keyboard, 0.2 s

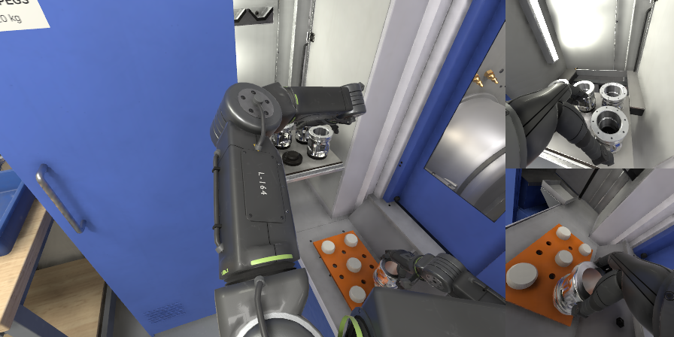R 423 765 397, 0 100 0, -16 0 99, 64, tips 12 3 106, 18 83 106, 4 76 106, -10 78 102, -23 80 90. L 195 399 671, 32 85 42, 80 0 -60, 81, tips 12 15 100, 18 -94 102, 3 -95 103, -10 -95 99, -23 -90 84. Base. Camera 1478, -1 64 76, 100 2 0

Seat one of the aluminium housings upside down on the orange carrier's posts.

R> d1 f14 s1 x15 L> d7 f21 w12
